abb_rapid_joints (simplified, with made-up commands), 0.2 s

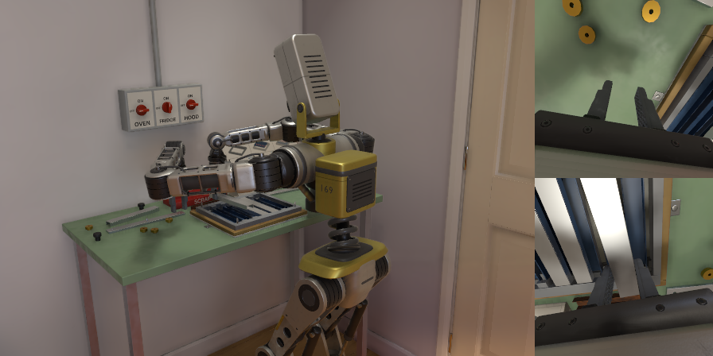R joints 97 -1 -101 62 -78 84 61, 502 42 87, 0 0 -100, 0 100 0, 31. L joints 82 45 -77 91 84 -98 44, 489 232 88, 0 0 -100, -2 -100 0, 35. Torso joints 385. Base. Camera -944 1129 652, 71 -65 -27, -68 -73 -3
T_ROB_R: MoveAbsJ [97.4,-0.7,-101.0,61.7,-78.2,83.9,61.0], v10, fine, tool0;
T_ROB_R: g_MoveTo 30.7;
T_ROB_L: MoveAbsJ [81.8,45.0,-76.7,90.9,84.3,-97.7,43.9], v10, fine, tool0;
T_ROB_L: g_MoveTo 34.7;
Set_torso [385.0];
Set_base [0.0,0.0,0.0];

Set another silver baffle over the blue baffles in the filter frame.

T_ROB_R: MoveAbsJ [97.3,-1.0,-101.0,61.2,-78.1,84.1,60.9], v150, fine, tool0;
T_ROB_R: g_MoveTo 0.8;
T_ROB_L: MoveAbsJ [81.7,45.1,-76.6,91.0,84.3,-97.6,43.9], v150, fine, tool0;
Set_base [0.0,0.0,-3.2];
